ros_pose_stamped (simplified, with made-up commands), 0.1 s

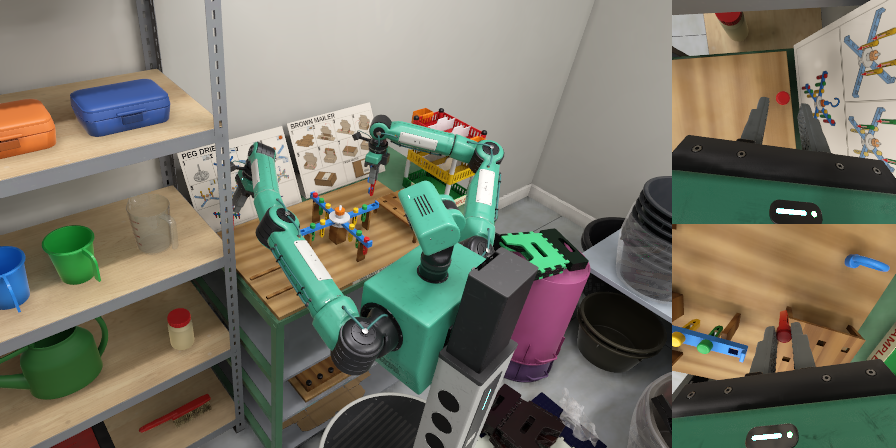R 580 -394 164, 1 0 -100, 34 -94 0, 17. L 808 58 123, 19 41 -89, 92 -40 1, 34. Base. Camera -418 921 1166, 53 -60 -60, -71 -70 7
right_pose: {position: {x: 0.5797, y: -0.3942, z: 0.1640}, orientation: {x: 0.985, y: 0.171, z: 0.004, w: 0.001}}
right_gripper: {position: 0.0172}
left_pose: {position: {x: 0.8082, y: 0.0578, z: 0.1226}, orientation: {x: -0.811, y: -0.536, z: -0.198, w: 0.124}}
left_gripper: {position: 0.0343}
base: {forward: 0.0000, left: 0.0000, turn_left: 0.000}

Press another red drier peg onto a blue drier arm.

right_pose: {position: {x: 0.5564, y: -0.3690, z: 0.1858}, orientation: {x: 0.947, y: 0.320, z: 0.004, w: 0.000}}
right_gripper: {position: 0.0003}
left_pose: {position: {x: 0.8084, y: 0.0577, z: 0.1222}, orientation: {x: -0.811, y: -0.535, z: -0.199, w: 0.125}}
base: {forward: 0.0000, left: -0.0001, turn_left: 0.000}
